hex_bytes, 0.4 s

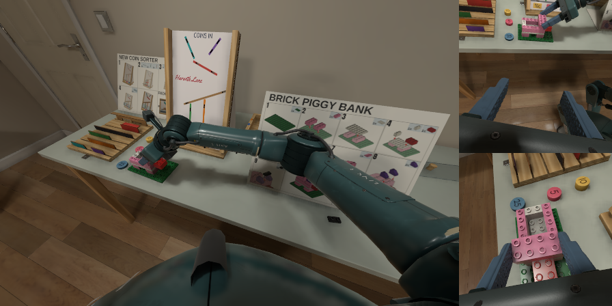R -269 361 376, -68 68 28, 38 0 92, 62. L -487 217 74, 44 64 63, 82 1 -57, 73. Base. Head -5 43. Camera 439, 0 68 73, 100 0 0

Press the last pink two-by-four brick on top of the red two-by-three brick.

81683481F8158037EB863800800800800800800554800800800800800
